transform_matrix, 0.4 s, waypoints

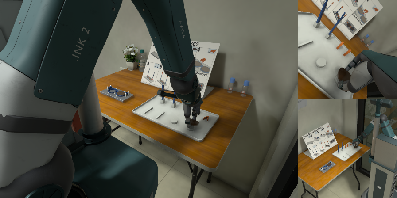R 68 510 42, 4 0 -100, -1 100 0, 21, tips 15 21 124, 15 70 125, 6 44 65. Base. Camera 273 -12 433, -55 69 -48, 79 61 -2
matrix: -0.999 -0.006 0.036 0.068 -0.006 1.000 0.002 0.510 -0.036 0.002 -0.999 0.042; gripper: 0.021; thumb: 0.015 0.021 0.124; index: 0.015 0.070 0.125; middle: 0.006 0.044 0.065
base: 0.000 0.000 0.000

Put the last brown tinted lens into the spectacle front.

matrix: -0.999 0.002 0.036 0.077 0.002 1.000 0.002 0.546 -0.036 0.002 -0.999 0.062; gripper: 0.007; thumb: 0.015 0.032 0.122; index: 0.016 0.059 0.123; middle: 0.006 0.044 0.063
